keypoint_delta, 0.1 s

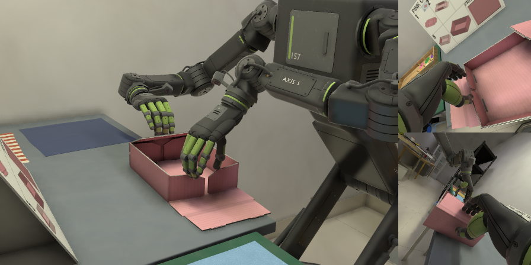R -77 363 1108, 30 78 -56, 36 -63 -68, 48, tips 15 15 124, 21 79 126, 4 77 125, -13 79 122, -27 81 110. L 24 365 900, -1 100 0, 83 1 56, 54, tips 15 -16 124, 21 -84 125, 4 -87 125, -12 -89 121, -27 -91 109. Base. Camera 438, 1 31 95, 100 -3 0

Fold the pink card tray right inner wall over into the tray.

R503500494500499499497506504t500500500i500500500m500500500r500500500l500500500 L501505501511500506493501495t500509500i501497500m500501500r500500500l500500500 B500500500
